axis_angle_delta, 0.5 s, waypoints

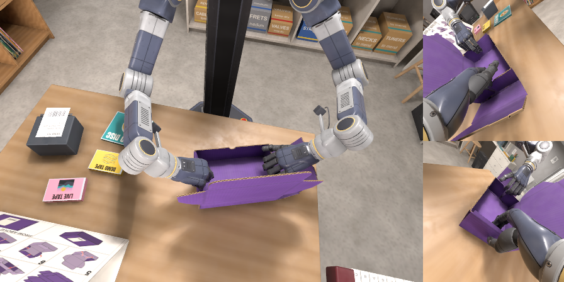R 531 -118 806, 5 11 -99, -11 99 11, 10, tips 15 36 123, 23 61 125, 6 60 125, -10 44 55, -22 42 51. L 495 141 812, 1 -2 -100, -11 99 -2, 0, tips 64 -96 80, 23 -68 98, 5 -70 103, -13 -65 98, -30 -58 85. Base. Camera 786 -120 1475, -50 6 -86, 3 100 5

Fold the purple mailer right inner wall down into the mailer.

right position: 0.0 0.0 -1.6; rotation: -0.81 0.59 -0.05 5.2; gripper: 0.0; thumb: 0.1 0.9 -0.3; index: -0.1 -0.3 -0.1; middle: -0.1 -0.5 -0.2; ring: 0.0 -0.1 0.1; little: 0.1 0.0 0.1
left position: -0.1 0.1 -0.6; rotation: 0.83 0.53 -0.18 1.0; thumb: 0.0 0.0 0.0; index: 0.0 -0.1 0.3; middle: 0.0 0.0 0.0; ring: 0.0 -0.1 0.1; little: 0.0 -0.1 0.0
base: 0.0 0.0 0.0
